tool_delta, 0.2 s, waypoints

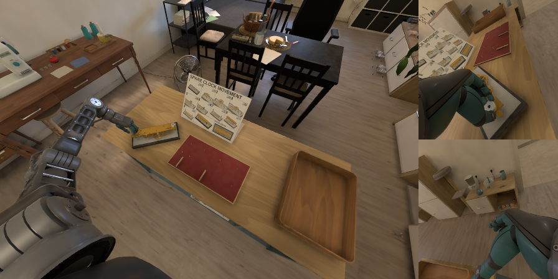R 503 494 -317, 26 57 78, 83 29 -49, 96, tips 15 -12 123, 21 106 124, 4 106 125, -13 107 122. L -470 695 475, 0 100 -1, -100 0 4, 18, tips 14 -30 124, 24 -63 125, 7 -64 125, -10 -43 56. Base. Head 36 59. Camera 786, 0 85 52, 100 0 0

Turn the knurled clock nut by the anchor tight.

R500500500 L500499501500500479501t501501500i500498500m499499500r500500500 B500500500 E500500
